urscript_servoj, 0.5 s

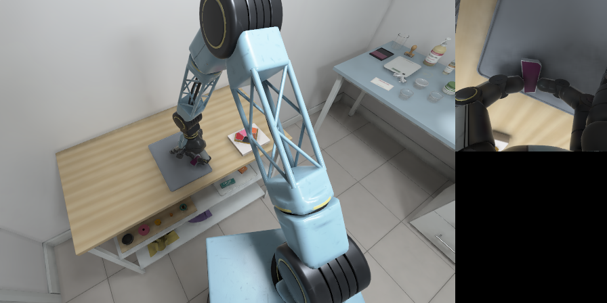R joints -17 45 12 112 -19 25 -8, 603 270 23, 0 0 -100, 63 78 0, 18, tips 0 -23 158, 30 119 162, 0 19 160, -30 120 160. Torso joints 541. Camera 13 195 882, 58 -7 -81, -13 -99 0
servoj([-0.2956, 0.7912, 0.2039, 1.9501, -0.3388, 0.4331, -0.1425])
rq_move(224)
set_thumb([0.000, -0.023, 0.158])
set_index([0.030, 0.119, 0.162])
set_middle([0.000, 0.019, 0.160])
set_ring([-0.030, 0.120, 0.160])
set_torso([0.541])

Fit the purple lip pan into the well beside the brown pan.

servoj([-0.2265, 0.7065, 0.1901, 1.9835, -0.2670, 0.4715, -0.0938])
rq_move(249)
set_thumb([0.000, -0.020, 0.157])
set_index([0.030, 0.111, 0.167])
set_middle([0.000, 0.017, 0.159])
set_ring([-0.030, 0.112, 0.167])
